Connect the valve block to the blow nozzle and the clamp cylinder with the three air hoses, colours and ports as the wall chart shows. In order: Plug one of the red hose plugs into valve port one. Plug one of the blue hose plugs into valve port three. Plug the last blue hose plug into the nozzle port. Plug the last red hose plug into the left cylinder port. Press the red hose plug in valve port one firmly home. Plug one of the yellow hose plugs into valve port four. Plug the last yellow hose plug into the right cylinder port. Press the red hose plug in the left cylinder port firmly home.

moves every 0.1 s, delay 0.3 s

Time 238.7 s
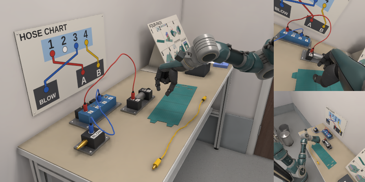C526 R529594456482598500431487571015t515525624i516568625m506543574r490540566l479539560e627575473

R522504508509496488500
R523505508510495488500
R524505508510495488500
R524506508510495489500
R524506508510495489500
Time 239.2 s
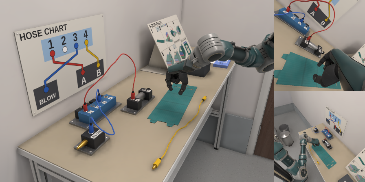C526 R542597461502599516423492564015t515525624i516568625m506543574r490540566l479539560e629571480

R525507508511495489500
R526508509511495490500
R527509510511495490500
R528510511511495490500
R529512513511494491500
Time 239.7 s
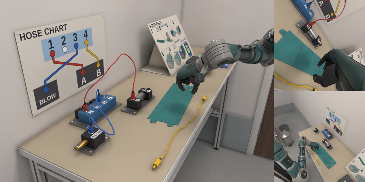C526 R555600467519592536416496555015t515525624i516568625m506543574r490540566l479539560e633566485

R529514514510494492500e517480513
R525515513509495494500e514482511
R518514511507497495500
R509508506
R503502501
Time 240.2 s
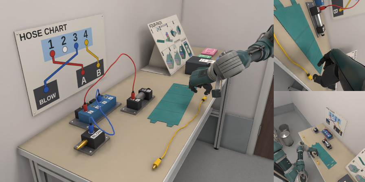C526 R570606476527579555411499546015t515525624i516568625m506543574r490540566l479539560e641559490

hold
hold
R504512507500502500500
R508522515500505500500
R508524514
R505517508
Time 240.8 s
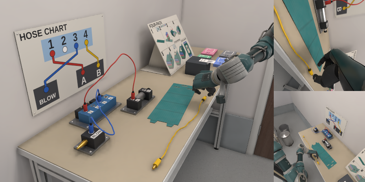C526 R573609478529576559410500544015t515525624i516568625m506543574r490540566l479539560e644556492

R503510502
R501503500
hold
hold
R500501499i499501500
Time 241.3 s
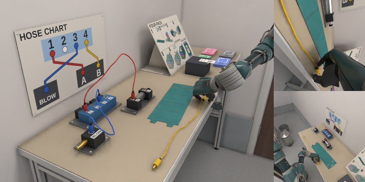C526 R576618484532576557412500548015t515525624i516568625m506543574r490540566l479539560e646555491

R500502499
R500503499
hold
Ri500502500
Rt501501500
R501502500i500502501
R501500502501500501500t501501500
R500500504502500502500i500502501
